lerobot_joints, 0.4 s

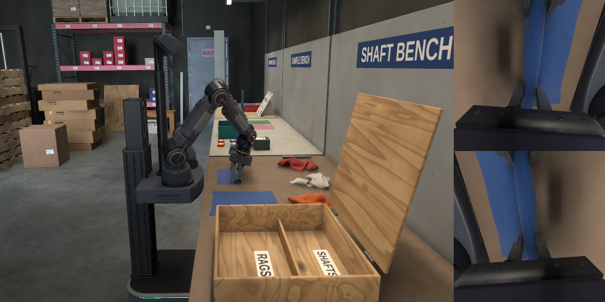R joints -17 39 7 109 -18 58 -51, 349 -65 825, -28 0 -96, 96 0 -28, 26. L joints -12 38 11 110 -21 59 -48, 349 77 824, -28 0 -96, -96 -1 28, 25. Torso joints 435. Base. Camera 295 -1817 1374, 1 97 -23, 100 -1 -1
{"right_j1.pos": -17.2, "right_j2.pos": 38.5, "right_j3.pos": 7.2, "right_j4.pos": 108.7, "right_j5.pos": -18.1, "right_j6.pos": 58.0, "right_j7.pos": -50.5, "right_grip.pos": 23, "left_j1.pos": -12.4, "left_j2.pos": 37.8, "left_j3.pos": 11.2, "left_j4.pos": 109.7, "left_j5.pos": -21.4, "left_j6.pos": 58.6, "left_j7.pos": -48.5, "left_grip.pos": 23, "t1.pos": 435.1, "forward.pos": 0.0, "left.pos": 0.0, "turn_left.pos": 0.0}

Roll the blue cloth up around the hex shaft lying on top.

{"right_j1.pos": -26.1, "right_j2.pos": 31.3, "right_j3.pos": 2.4, "right_j4.pos": 121.1, "right_j5.pos": -29.1, "right_j6.pos": 42.1, "right_j7.pos": -37.2, "right_grip.pos": 0, "left_j1.pos": -20.4, "left_j2.pos": 30.3, "left_j3.pos": 7.1, "left_j4.pos": 121.9, "left_j5.pos": -32.3, "left_j6.pos": 43.1, "left_j7.pos": -35.6, "left_grip.pos": 0, "t1.pos": 435.1, "forward.pos": -0.1, "left.pos": 0.1, "turn_left.pos": 0.0}
